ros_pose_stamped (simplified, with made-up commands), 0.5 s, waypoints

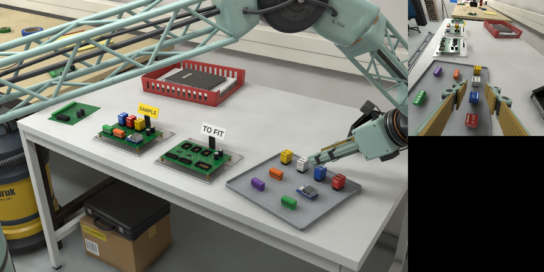R 890 -342 86, 15 76 -63, 98 -20 0, 50. Camera -171 -748 753, 70 53 -48, 60 -80 -3
pose: {position: {x: 0.8900, y: -0.3418, z: 0.0856}, orientation: {x: -0.701, y: -0.571, z: -0.330, w: 0.271}}
gripper: {position: 0.0502}

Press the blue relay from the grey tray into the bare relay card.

pose: {position: {x: 0.8902, y: -0.3417, z: 0.0507}, orientation: {x: -0.704, y: -0.568, z: -0.332, w: 0.268}}
gripper: {position: 0.0503}
